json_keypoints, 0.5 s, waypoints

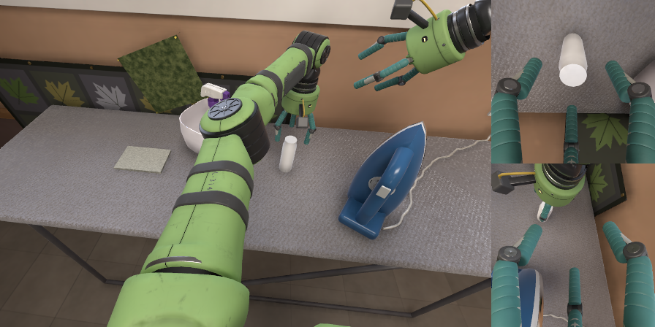R 595 -33 336, 40 57 -72, 74 26 62, 75. L 623 91 140, 0 1 -100, -49 87 0, 77. Camera 95 170 573, 68 6 -73, 11 -99 2
{"right": {"points": [545.9, -100.7, 422.6, 559.6, -45.1, 307.1, 629.5, -20.5, 365.8]}, "left": {"points": [622.9, 90.0, 260.2, 599.7, 133.3, 140.3, 647.0, 48.2, 140.0]}}

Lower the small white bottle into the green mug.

{"right": {"points": [545.9, -100.8, 422.6, 559.5, -45.2, 307.0, 629.4, -20.6, 365.8]}, "left": {"points": [623.5, 91.8, 232.0, 599.8, 134.8, 112.2, 646.3, 49.3, 111.8]}}
